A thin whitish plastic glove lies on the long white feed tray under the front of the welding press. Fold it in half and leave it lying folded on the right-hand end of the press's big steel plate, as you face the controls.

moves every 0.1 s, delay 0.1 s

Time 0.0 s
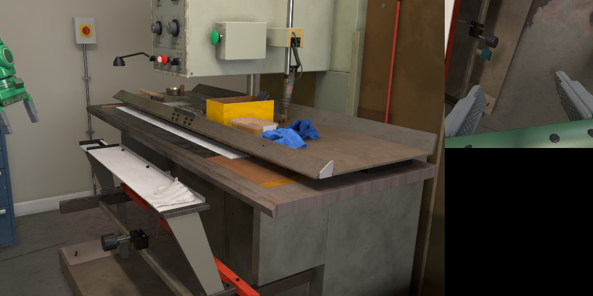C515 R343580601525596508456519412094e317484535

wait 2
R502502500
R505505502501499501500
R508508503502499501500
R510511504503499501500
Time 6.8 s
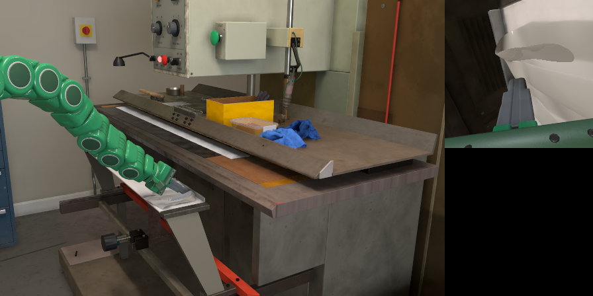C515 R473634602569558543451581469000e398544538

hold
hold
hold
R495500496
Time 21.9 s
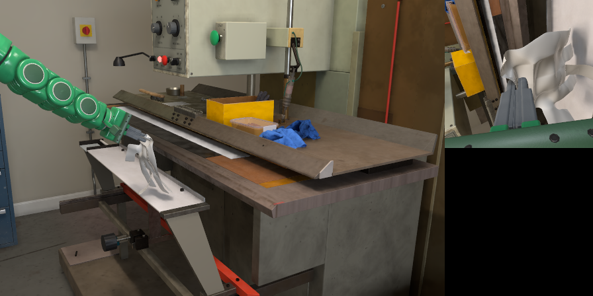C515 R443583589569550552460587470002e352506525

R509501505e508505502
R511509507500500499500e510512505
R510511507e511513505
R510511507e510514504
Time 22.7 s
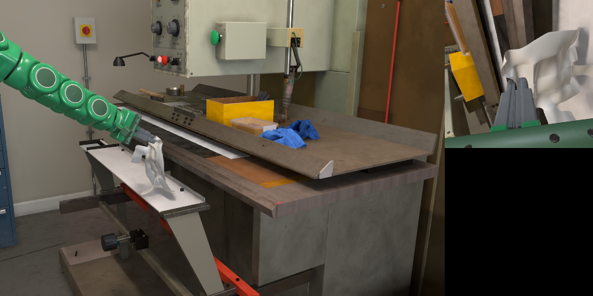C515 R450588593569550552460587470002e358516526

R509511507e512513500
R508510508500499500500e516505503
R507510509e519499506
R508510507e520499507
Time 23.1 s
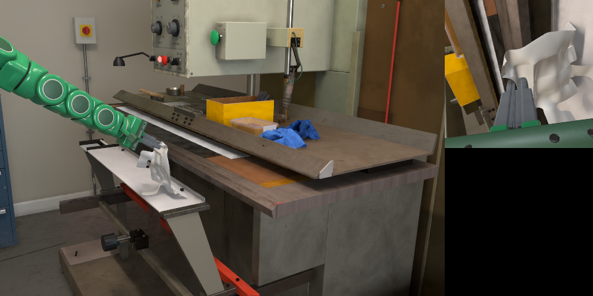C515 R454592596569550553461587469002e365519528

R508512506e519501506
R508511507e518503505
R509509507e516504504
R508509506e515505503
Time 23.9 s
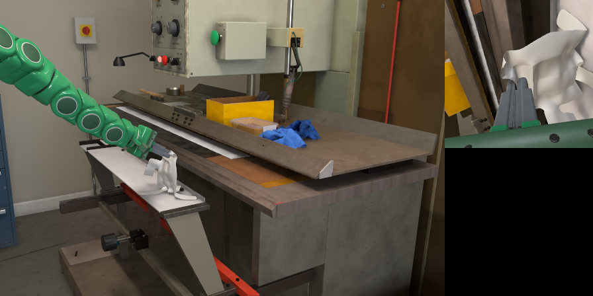C515 R460601601569550552460586469002e376522531

R500500500
R500500500
hold
R500498499
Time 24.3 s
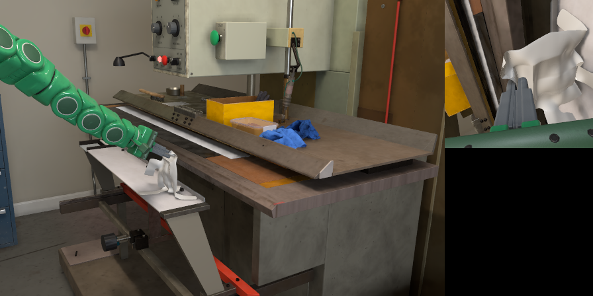C515 R460601600569550552460587469002e376522531

R495492496
R490485493
R486481491
R485480489e473490492
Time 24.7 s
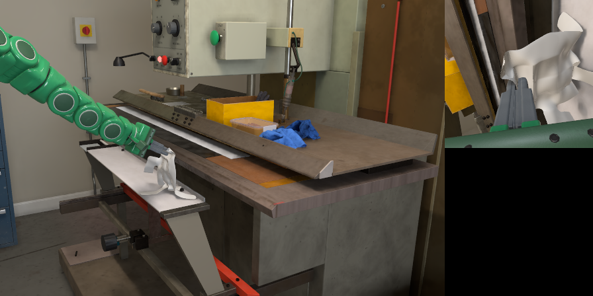C515 R457596598569550552461587469002e369519529

R486477488e476483494
R486478488e483474496
R482485486501500501500e484475496
R479489486e480482495
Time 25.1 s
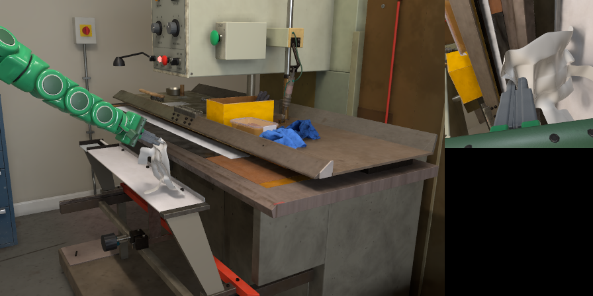C515 R451587594568550553461587469002e361509527

R480494485e479488495
R480498486e481490496
R479502485e482492496
R478502486e482493495
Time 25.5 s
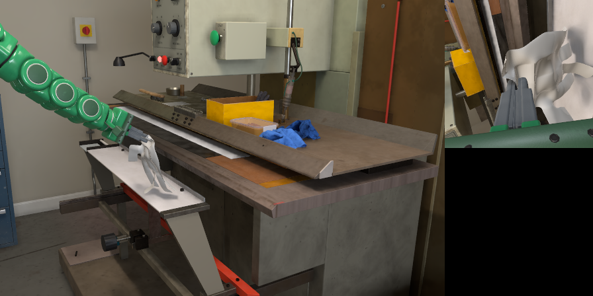C515 R443585588568550554460587470002e355505525

R478501486e481493495
R480501486e482494495
R482502489e485496496
R485506490e488500498
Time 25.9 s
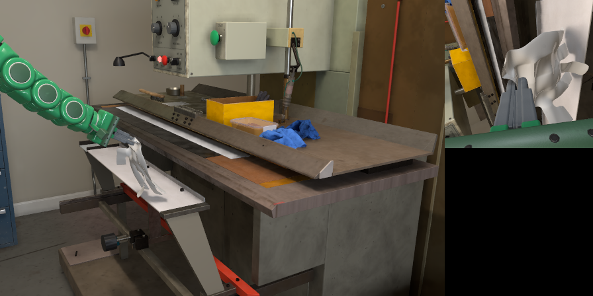C515 R433585581568550553461587470002e346502521

R491510493e493504501
R495511497e497507503
R497511499e499507504
R498510499e500506504
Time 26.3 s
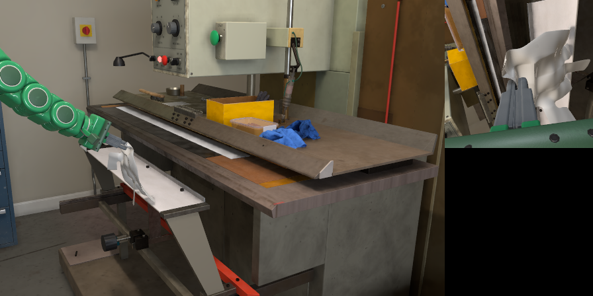C515 R430589579569550553460587470002e344503522

R499506499e500504502
R499501500e500501501
Re500499500
hold
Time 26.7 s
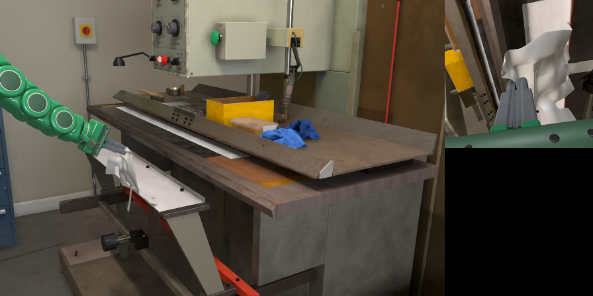C515 R429592578568550553460587470002e345505523

hold
hold
hold
hold
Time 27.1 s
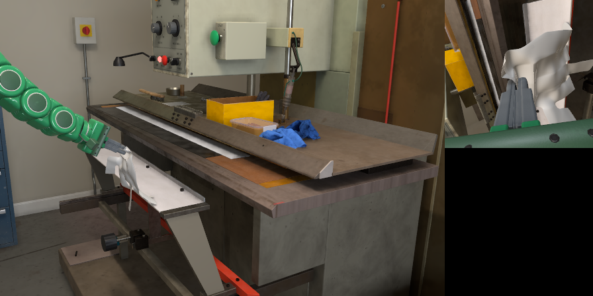C515 R429591579568550553460587470002e345505523

hold
hold
R494501496
R487501492500501500500
R483502489
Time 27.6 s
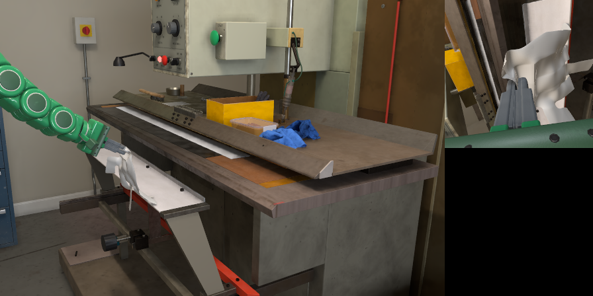C515 R427592578568550553460587470002e342505522

R483503488499501500500
R485505490
R487508493
R493513496e499507503
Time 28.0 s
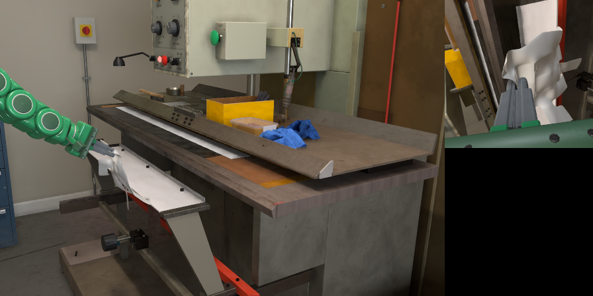C515 R421593574569550553460587470002e336505521

R499517499
R503518501
R504516502
R506514503
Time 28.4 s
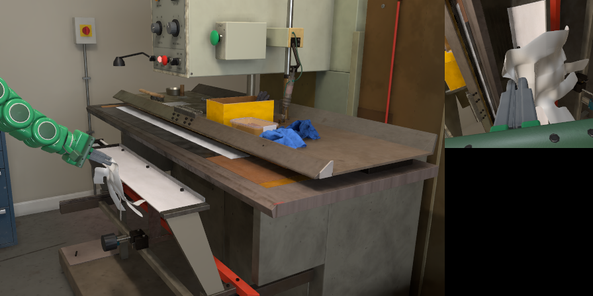C515 R420600573569550552460587470002e337511524

R509513505
R513507508
R517500511
R519496512
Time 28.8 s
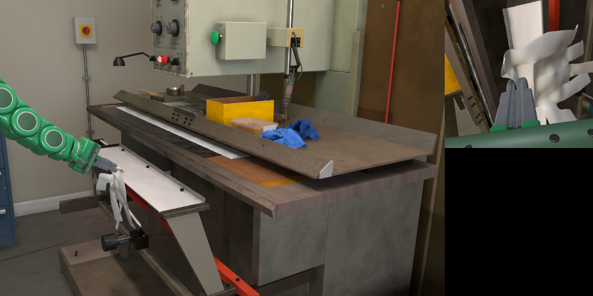C515 R423605575569550552460587470002e341514527

R519495511
R518495511
R518495512
R518497512
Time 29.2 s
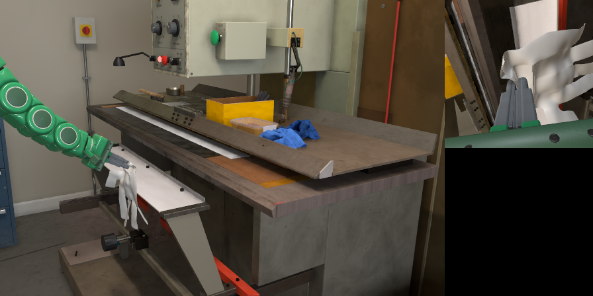C515 R433603581569550552460586470002e349515528

R519498511e519501502
R519497512
R518498512
R518500511
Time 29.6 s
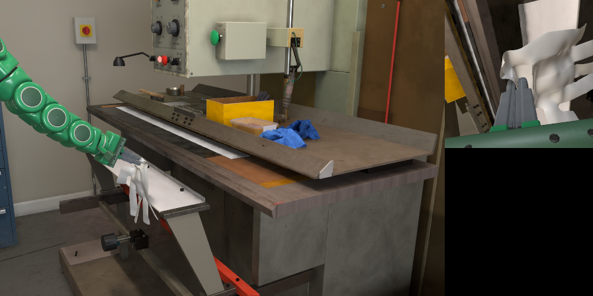C515 R441602587569550552460587470002e356517529

R518500512
R518498513
R519498512
R518498513
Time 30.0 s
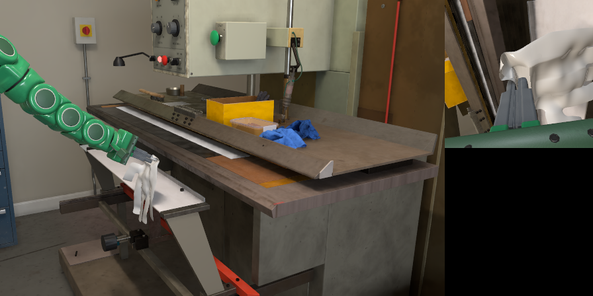C515 R448602591569550552460586470002e361519530

R518498512
R518497513
R518498513
R516500511500499500500
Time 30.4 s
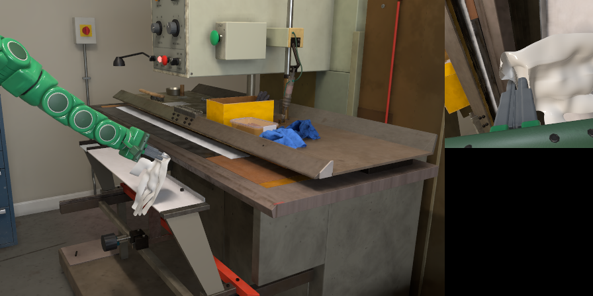C515 R457601597569550552460587470002e373521531

R514499509
R508497506
hold
hold
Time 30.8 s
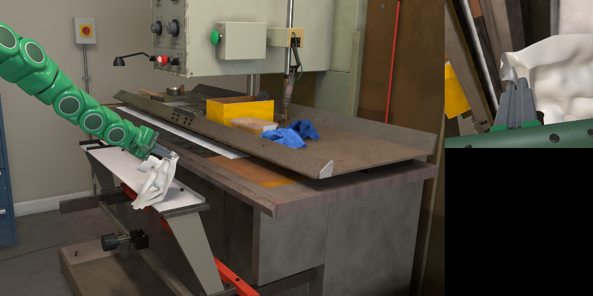C515 R461601600569550552460586469002e378521531

hold
hold
hold
hold
R494500497
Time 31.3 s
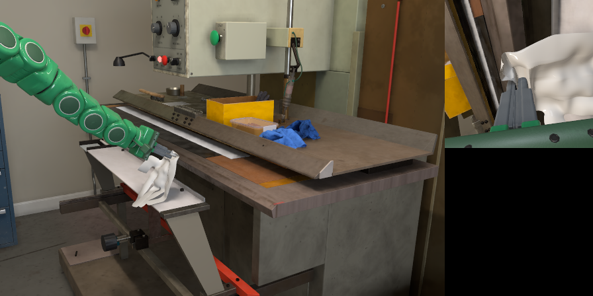C515 R461601600569550552460587470002e378521531

R488501492
R486502490
R486502490
R486503490
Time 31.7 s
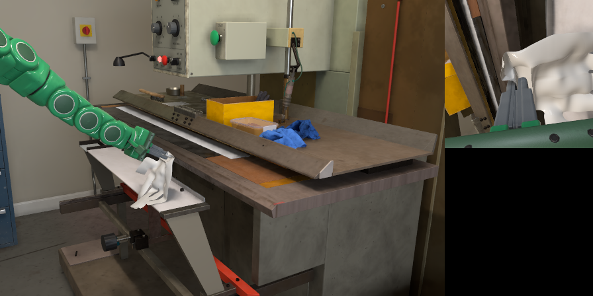C515 R457601598569550553460587470002e372522530

R487503489500501500500e483499500
R487505489e489494503
R487507490
R489509493
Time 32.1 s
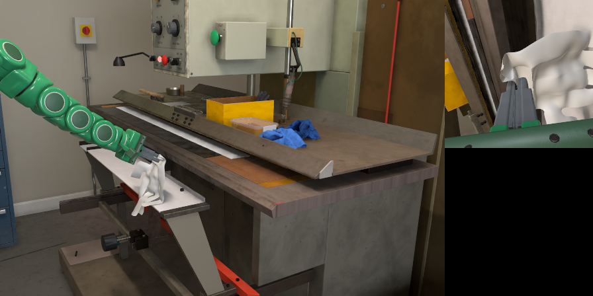C515 R451603593569550553460587470002e364522530

R492512494499500501500
R493513496
R494513497
R495513497
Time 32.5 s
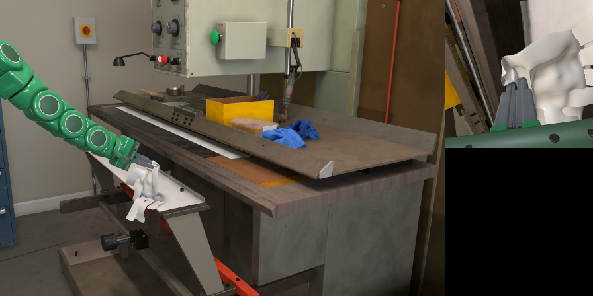C515 R447608591569551552460586469002e362523531

R495514497499500501500
R495514497
R497514498
R498514499499500501500
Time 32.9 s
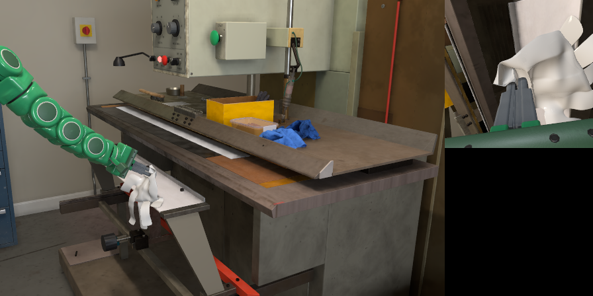C515 R445614590568551552459586469002e361528532

R498514499
R498513499499500501500
R499512499
R499512499500500501500
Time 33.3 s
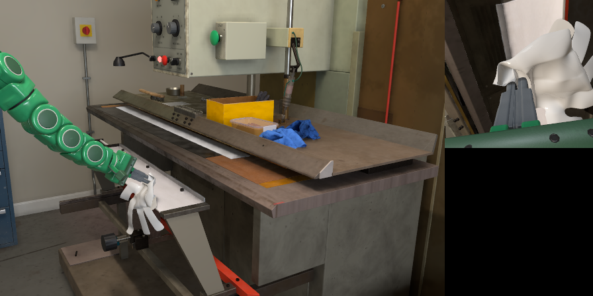C515 R444620589568553551458585468002e362531533

R499511499500500501500
R499506500499500501500
hold
hold
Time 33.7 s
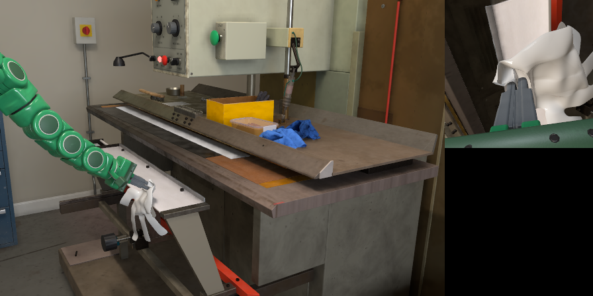C515 R444624589567554551457584467002e363533534

hold
hold
hold
hold
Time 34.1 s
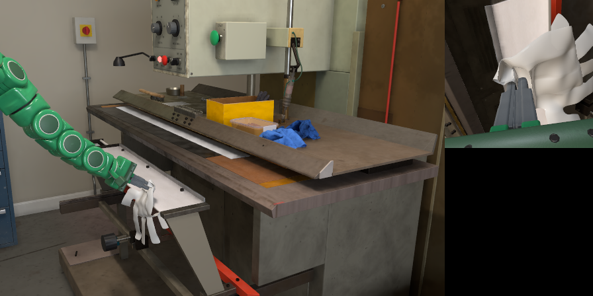C515 R444624589567554551457584467002e363533534

hold
hold
hold
hold
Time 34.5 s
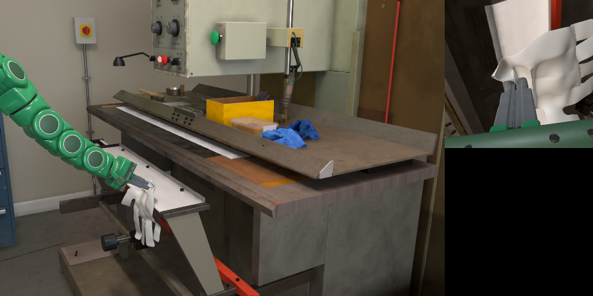C515 R444624589567554551457584467002e363533534

hold
hold
hold
hold
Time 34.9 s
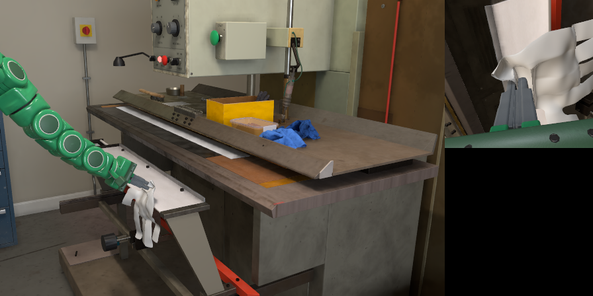C515 R444624589567554551457584467002e363533534

hold
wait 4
R500498500
R499490500501499500500
R498480500501497499500
